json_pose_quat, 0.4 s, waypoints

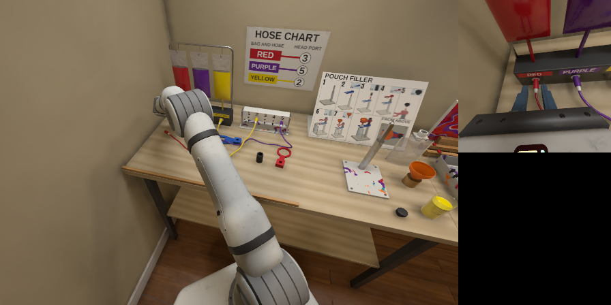R 892 -16 73, 66 -39 -64, -57 -82 -9, 27. Base. Camera -2 117 649, 65 -29 -70, -41 -91 0
{"arm": {"position": [0.892, -0.016, 0.073], "rotation": [0.085, 0.858, -0.289, 0.416], "gripper": 0.027}, "base": [0.000, 0.000, 0.000]}

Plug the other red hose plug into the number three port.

{"arm": {"position": [0.852, 0.012, 0.089], "rotation": [0.026, 0.907, -0.090, 0.412], "gripper": 0.032}}
